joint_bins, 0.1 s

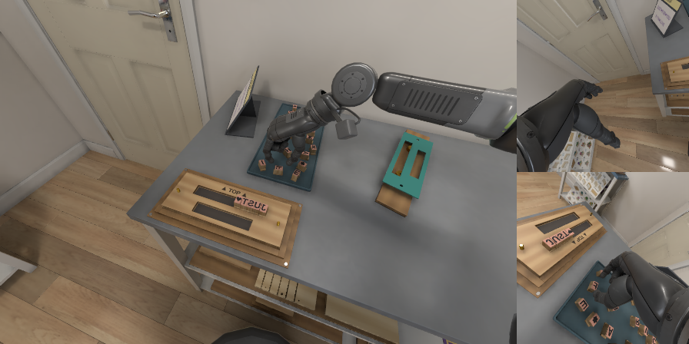R joints 123 52 -107 101 119 -52 -30, 528 -157 53, 0 0 -100, 34 94 0, 16, tips 15 25 124, 16 69 125, 6 43 74, -10 40 66, -22 39 59. L joints 25 113 33 118 111 -85 38, 385 333 276, 0 0 -100, -100 0 0, 96, tips 15 12 123, 21 -106 124, 4 -106 125, -13 -107 122, -28 -104 102. Torso joints 136. Base. Head -12 35. Camera 199 -17 404, 64 -17 -75, -20 -98 5

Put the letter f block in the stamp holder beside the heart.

126 128 128 128 126 130 128 42 128 128 128 128 128 128 128 128 128 128 128 128 128 128 128 128 128 128 128 128 128 128 255 128 128 128 128 128 128 128 128 128 128 128 128 128 128 128 128 128 128 128 128 128
